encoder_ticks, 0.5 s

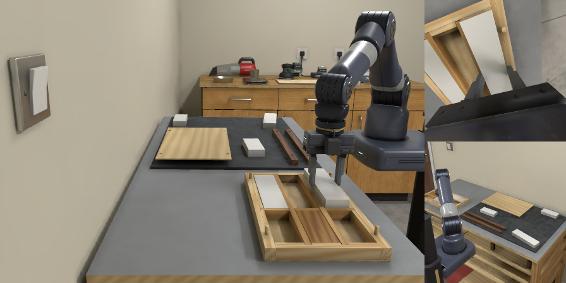R joints -53 61 47 0 71 144, 426 496 55, 0 0 -100, -100 1 0, 52. Torso joints 514. Base. Camera 726 1414 409, -2 -96 -27, -100 2 1
1440,2741,2587,2048,2860,3686,52,514,0,0,2048

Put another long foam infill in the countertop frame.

1438,2750,2592,2047,2847,3687,67,514,0,0,2048
